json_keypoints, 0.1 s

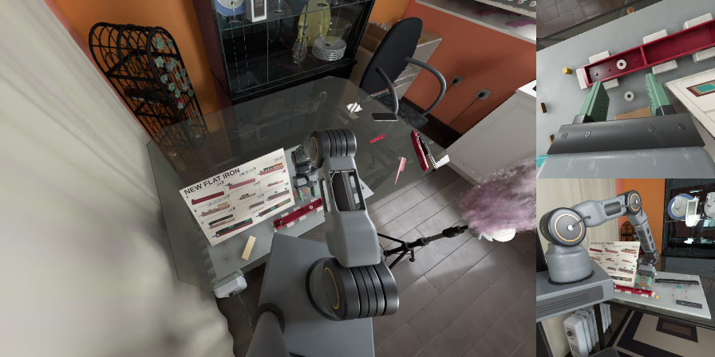R 424 80 54, -58 -34 -74, -51 86 0, 56. Base. Head 12 58. Camera 7 181 828, 52 11 -85, 21 -98 0
{"arm": {"points": [493.9, 121.5, 142.2, 443.7, 47.5, 53.5, 404.8, 113.2, 53.5]}, "base": [0.0, 0.0, 0.000], "head": [0.208, 1.013]}

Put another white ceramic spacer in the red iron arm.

{"arm": {"points": [493.9, 121.6, 127.1, 442.9, 48.9, 38.4, 405.6, 111.9, 38.4]}, "base": [0.2, 0.0, -0.001]}
